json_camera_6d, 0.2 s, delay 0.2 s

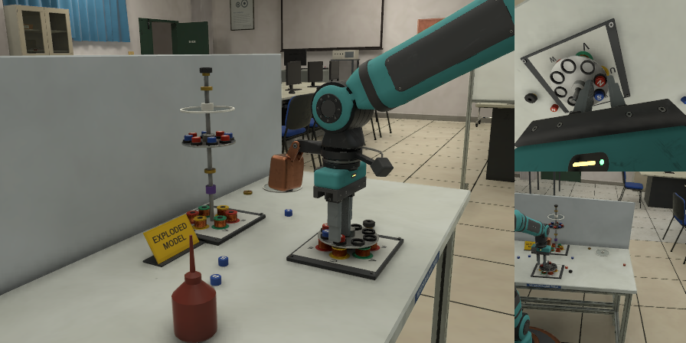R 147 107 848, 2 97 23, -60 20 -78, 26. Camera 358, -2 -97 -23
{"arm": {"position": [0.147, 0.107, 0.848], "rotation": [0.801, 0.126, -0.584, -0.598, 0.197, -0.777], "gripper": 0.026}}

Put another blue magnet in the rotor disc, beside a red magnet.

{"arm": {"position": [0.133, 0.049, 0.877], "rotation": [0.763, 0.138, -0.632, -0.647, 0.189, -0.739], "gripper": 0.026}}
